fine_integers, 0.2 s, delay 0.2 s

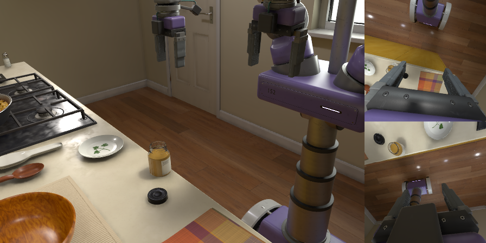R 473 -242 267, 2 0 -100, -2 -100 0, 83. L 425 80 305, -2 -5 -100, -6 100 -5, 94. Camera 988 495 508, -53 -72 -44, -79 61 -5
47295,-24240,26677,31402,-272,369,8278,42549,8046,30511,918,-31153,765,9400

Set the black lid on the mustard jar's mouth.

52805,-17895,23460,30951,-1668,2751,6800,44230,9505,29260,4045,-29711,3483,9400
